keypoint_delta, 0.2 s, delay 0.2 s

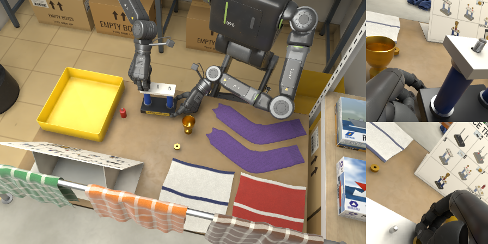R -139 1021 822, 1 100 -1, -22 0 -97, 0, tips 27 52 118, 23 57 124, 6 53 122, -10 43 56, -22 41 51. L -26 1155 813, -76 64 8, 11 0 99, 50, tips 14 -3 125, 17 -91 126, 6 -45 62, -10 -43 56, -22 -42 51. Base. Camera 1173, 1 84 54, 100 -1 0

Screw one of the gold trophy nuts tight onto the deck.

R501502502503499498492500503t492513493i498484494m499490495r500500500l501499501 L501501499498500487502501517t503466496i501536496m500500500r500500500l501501501 B500500500
